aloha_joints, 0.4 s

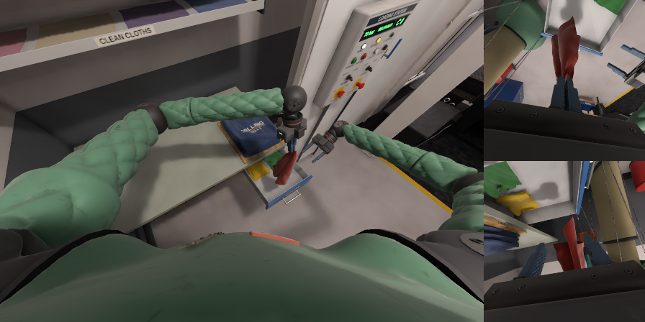R joints 39 58 -65 85 123 -85 -113, 619 -372 922, -47 71 -52, -83 -55 0, 66. L joints 65 13 -81 110 81 -88 -49, 524 -211 1124, -25 -19 -95, 60 -80 0, 3. Torso joints 921. Base. Head 0 58. Camera 133 -7 1665, 52 0 -85, 0 -100 0
[1.135, 0.228, -1.419, 1.922, 1.418, -1.542, -0.852, 0.03, 0.678, 1.013, -1.131, 1.481, 2.155, -1.485, -1.965, 0.60, 0.921, 0.000, 0.000, 0.000, -0.002, 1.013]

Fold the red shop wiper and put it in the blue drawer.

[1.135, 0.228, -1.419, 1.922, 1.418, -1.542, -0.853, 0.03, 0.694, 0.978, -1.147, 1.492, 2.142, -1.575, -1.991, 0.50, 0.921, 0.000, 0.000, 0.000, -0.003, 1.010]
